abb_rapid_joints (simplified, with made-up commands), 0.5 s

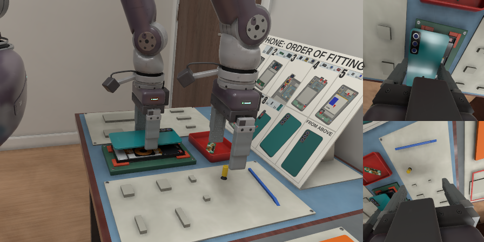R joints 1 44 -1 102 0 35 7, 491 -195 98, 1 0 -100, -13 -99 0, 94. L joints -29 37 20 100 -1 23 30, 396 5 41, 0 1 -100, 0 -100 -1, 77. Torso joints 697. Base. Camera 195 -640 362, 38 84 -38, 92 -38 8
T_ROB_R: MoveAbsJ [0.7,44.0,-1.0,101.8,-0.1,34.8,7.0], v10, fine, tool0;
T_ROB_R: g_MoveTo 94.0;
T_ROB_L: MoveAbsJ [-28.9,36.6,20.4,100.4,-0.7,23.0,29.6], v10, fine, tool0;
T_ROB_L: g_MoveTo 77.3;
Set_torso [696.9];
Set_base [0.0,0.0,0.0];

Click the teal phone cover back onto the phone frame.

T_ROB_L: MoveAbsJ [-31.9,39.8,20.1,97.1,-0.6,23.3,32.5], v60, fine, tool0;
T_ROB_L: g_MoveTo 69.4;
Set_base [-0.2,0.0,0.0];
